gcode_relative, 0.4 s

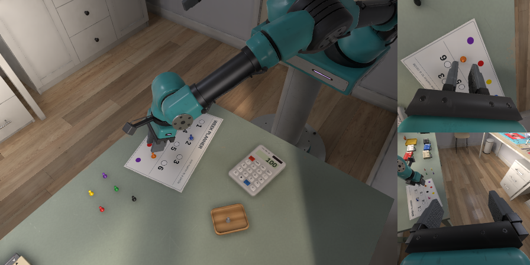R 501 -287 296, 93 -13 -34, -6 -98 20, 94. L 829 -30 59, 35 -11 -93, -29 -96 0, 24. Camera 1040 419 710, -40 -47 -79, -73 68 -4

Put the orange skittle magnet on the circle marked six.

T1 G91 G1 X-0.1 Y-0.1 Z0.0
T2 G91 G1 X1.0 Y-0.7 Z-2.6
